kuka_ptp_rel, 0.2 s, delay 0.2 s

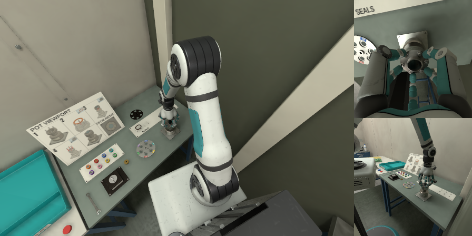R joints 1 30 118 0 32 131, 517 -11 127, 0 0 -100, -67 -74 0, 59, tips 0 -37 147, 39 -5 147, 18 35 147, -21 29 147, -33 -10 146. Torso joints 807. Camera 9 157 885, 55 -24 -80, -40 -92 0

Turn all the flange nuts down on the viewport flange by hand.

PTP_REL {A1 0.04, A2 0.16, A3 -0.19, A4 0.03, A5 0.22, A6 14.45}
GRIP(42.1)
SET_index({index_x -2.1, index_y -4.6, index_z -0.8})
SET_middle({middle_x 1.3, middle_y -1.8, middle_z -0.8})
SET_ring({ring_x 0.5, ring_y -1.0, ring_z -0.6})
SET_little({little_x 1.0, little_y -0.5, little_z -1.2})
